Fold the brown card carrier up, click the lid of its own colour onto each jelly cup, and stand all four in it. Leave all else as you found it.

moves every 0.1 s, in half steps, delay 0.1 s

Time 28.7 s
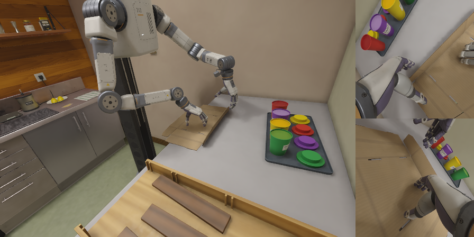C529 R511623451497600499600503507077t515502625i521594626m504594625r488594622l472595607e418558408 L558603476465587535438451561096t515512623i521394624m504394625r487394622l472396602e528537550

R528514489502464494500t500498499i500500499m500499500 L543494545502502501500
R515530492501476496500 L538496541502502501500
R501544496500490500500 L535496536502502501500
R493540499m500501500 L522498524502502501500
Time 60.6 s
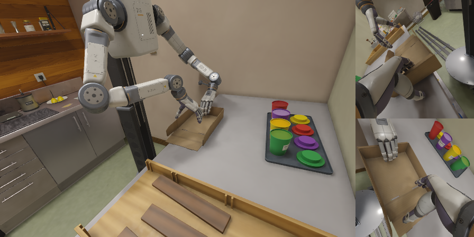C529 R501603431471595513596529500096t515487623i521605624m504606626r487607621l472604602e419545384 L530622487492599490557513581078t515500625i521406625m504407626r487406621l473406607e511544572

R543490410487526518500 L502422494508496494500e525466529
R541492416489526519500 L496426483510492495500e523470520
R538494425490526521500 L487440463510484495500
R535498438495526522500 L471464438510476495500
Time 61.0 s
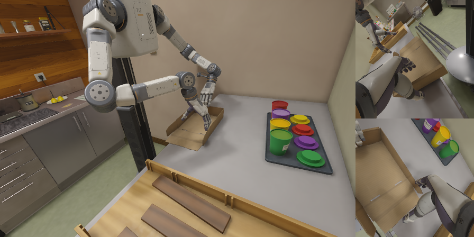C529 R508601415461591512589541481096t515487623i521605624m504606626r487607621l472604602e428544382 L529608484497600496553506585078t515500625i521406625m504407625r487406621l473406607e515539576

R529504454499524520500 L463492420510470495500
R520506470503520518500 L463520426508470497500
R512504484501512511500 L475548452504480498500
R504502493500506506500 L489568482
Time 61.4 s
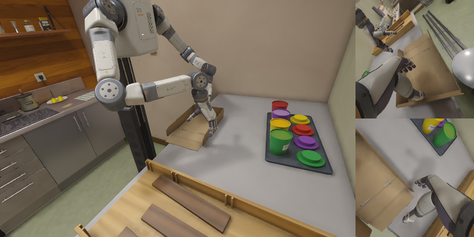C529 R512602408452586518580551469096t515487623i521605624m504606626r487607621l472604602e435544383 L523610471500600501537500593078t515500625i521406625m504407625r487406621l473406607e513544569

R501500498 L498578499
L499568502
L500540500
R500502500 L500516500
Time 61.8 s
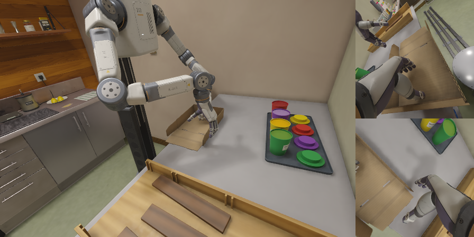C529 R512601408452586518580552469096t515487623i521605624m504606626r487607621l472604602e436544383 L523622471499600500537500593078t515500625i521406625m504407625r487406621l473406607e510547565

L500504500
hold
hold
hold
hold
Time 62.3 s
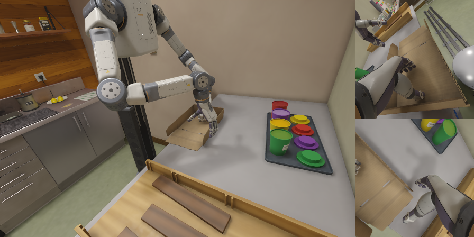C529 R512602408452586518580552469096t515487623i521605624m504606626r487607621l472604602e436544383 L523623471500600500537500593078t515500625i521406625m504407625r487406621l473406607e510547565

hold
L499500502
hold
L499500502
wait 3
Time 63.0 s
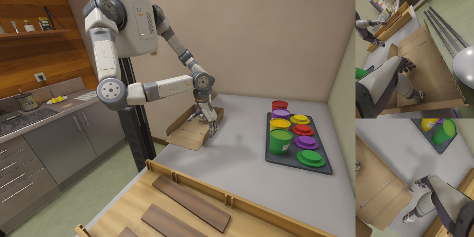C529 R512602408452586518580552469096t515487623i521605624m504606626r487607621l472604602e436544383 L523623471500600500537500593078t515500625i521406625m504407625r487406621l473406607e510547565

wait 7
R503526497 L500514500
R504550495 L502530501
R490560502500498500500 L502542501500498500500
R474550512 L504540501
R452532525500496497500 L503540505m499498501
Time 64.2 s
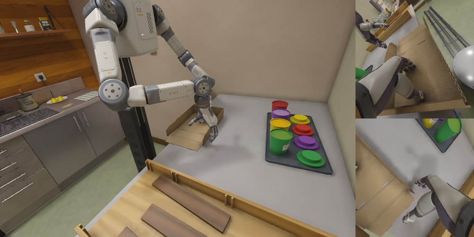C529 R511610408452586518580551469096t515488623i521605624m504606626r487607621l472604602e434546386 L523626471500600499536501593079t516502624i521406625m505409624r487406621l473406607e509548563

R443514533500496497500
R444502544498492496500 L504538511504500501500t498495500i499500500m498497501
R450498555500490494500 Lt498494501m499497502
R467500566498490493500 Lm499498502
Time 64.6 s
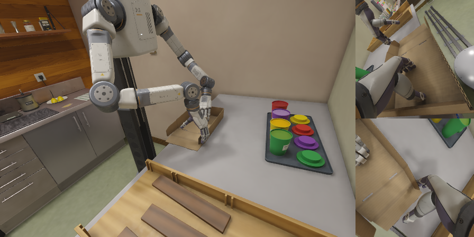C529 R500612415454587515583549472096t515488623i521606624m504606626r487607621l472604602e424547386 L523626470500600499536501593081t517503624i522407625m504407624r487406621l473406607e509549563

R481502574498494493500 Lt497493501
R501504578498504493500i501500500 Lt497492501i498499500m499499502
R517506575498514493500 Lt496491501
R529512570496520489500e515532553
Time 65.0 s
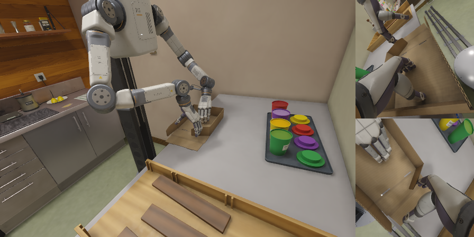C529 R497612429459590514586544472096t515487623i521605624m504606626r487607621l472604602e423551393 L523626470500600499536501593082t517503624i521407625m504406624r487406621l473406607e509549563

R537516564493522483500e517532554 Lt496490501m499500503
R544520554488520477500i501502499 Li499500501
R548520542486516470500i501503499 Lt495489501
R552520529483512467500 Lt495488501
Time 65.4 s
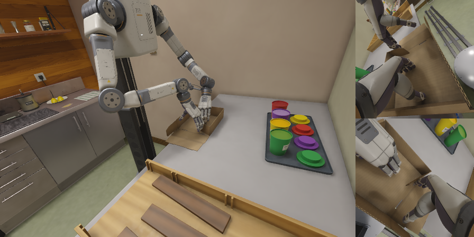C529 R503615441472595513585531458096t515487623i521603625m504606626r487607621l472604602e425557403 L523626470500600499536501593082t516503624i520406626m504405625r487406621l473406607e509549563

R552518519485508468500i500505498 Lt497491501i500499500
R542512510490504478500 L502540510t498489501i500502500m500503501
Lt499483501i500506500m500505500
R491496492505498510500i500502499 Lt499478501i500508501m500506501
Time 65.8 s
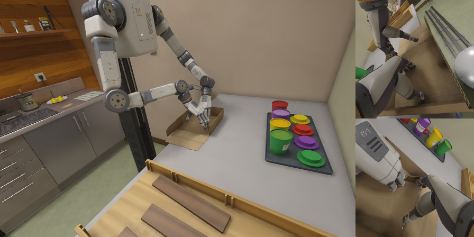C529 R512618445490599506587511452096t515487623i521605624m504606626r487607621l472604602e426559408 L523626470500600499536501593082t517503624i521406626m504405625r487406621l473406607e509549563

R466484484513494525500i500501499 Lt499479501i500508501m500506501
R454474468517490533500 Lt499481501i500507501
R457466458515486534500i500503499 Lm500506501
R462458446512482532500
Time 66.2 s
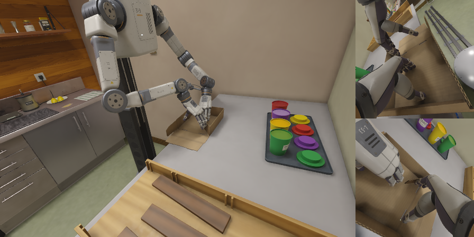C529 R504614442476596512586527457096t515487623i521602625m504606625r487607621l472604602e424556401 L523626470500600499536501593082t517503624i521406626m504405624r487406621l473406607e510549563

R470448440512480529500e502464430
R478442436509482521500e501460432 Lt499482501
R487442441505484512500
R496460459
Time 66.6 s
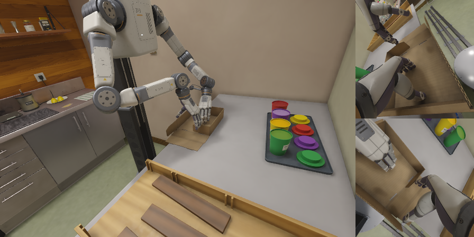C529 R497604431459590514585543470096t515488623i521605624m504606625r487607621l472604602e423549389 L523626470500600499536501593082t517503624i521406626m505405624r487406621l473406607e510549563

R501480480500494503500
hold
hold
hold
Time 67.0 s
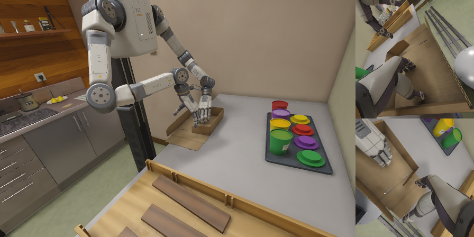C529 R496600427458590513585544473096t515488623i521605624m504606625r487607621l472604602e423548387 L523626470500600499536501593082t517503624i521406626m505405624r487406621l473406607e510549563

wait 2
R508504497
R511504496
R511504496
hold
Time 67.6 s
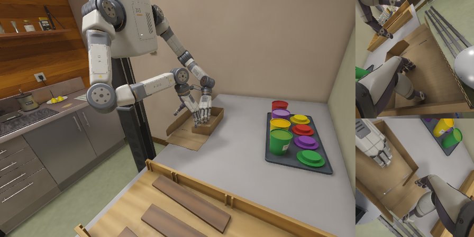C529 R497600427458590513585544473096t515488623i521605624m504606625r487607621l472604602e424548387 L523626470500600499536501593082t517503624i521406626m505406624r487406621l473406607e510549563

hold
hold
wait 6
R502504501496500486500
R495504506492500472500
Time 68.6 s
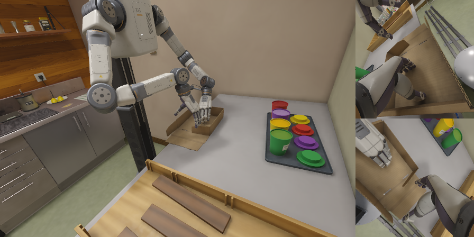C529 R497600427460591512586542472096t515488623i521605624m504606625r487607621l472604602e423548387 L523626470500600499536501593082t517503624i521406626m505406624r487406621l473406607e509549563

R490504512490500462500
R488502514489500461500
R488502514489502461500
R487504512489502461500
